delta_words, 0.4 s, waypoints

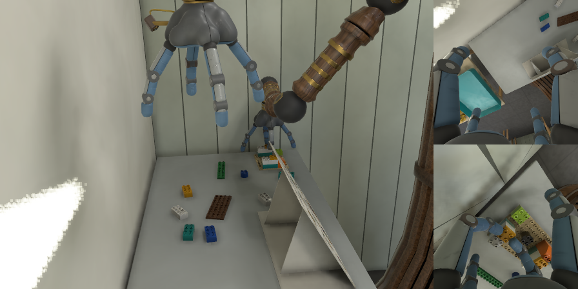R 201 721 1779, 0 100 2, 7 2 -100, 25, tips 0 -21 163, 115 0 177, 0 23 162, -116 0 177. L -33 218 783, 0 100 0, -29 0 96, 195, tips 0 110 179, 110 0 179, 0 -110 179, -110 0 179. Camera 769, -2 37 93, 100 5 0

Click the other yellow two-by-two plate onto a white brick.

R right 1 down 11 near 1 tipaway 0 close 15t500514489i500500500m500480485r499500499 L right 0
